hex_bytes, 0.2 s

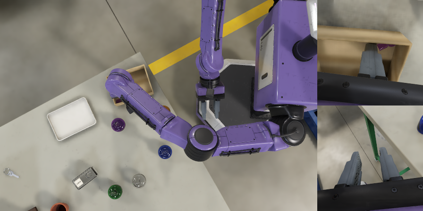R 184 1158 112, 8 58 -81, -100 0 -10, 36. L -139 1239 205, -1 100 -2, -98 -1 -22, 0. Camera 1265, -1 99 13, 100 1 0

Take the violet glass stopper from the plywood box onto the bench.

8008008008008008009F180A81A7BB7A6876AF1D72
